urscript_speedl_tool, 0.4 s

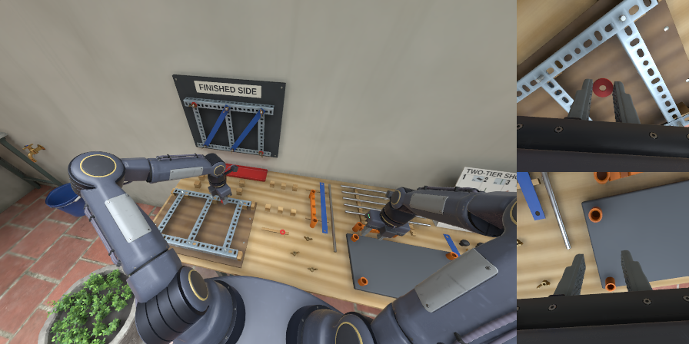R 427 632 270, 0 100 0, 96 0 -30, 44. L -162 667 450, 1 100 0, 63 -1 -77, 25. Base. Camera 1592, 0 73 68, 100 0 0

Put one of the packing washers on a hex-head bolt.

speedl(in_tool([0.000, -0.001, 0.000, 0.00, 0.00, 0.00]), a=5) # right
rq_move(152) # right
speedl(in_tool([-0.121, -0.256, 0.001, 0.01, 0.01, -0.97]), a=5) # left
rq_move(254) # left
set_base([0.000, 0.000, 0.000])
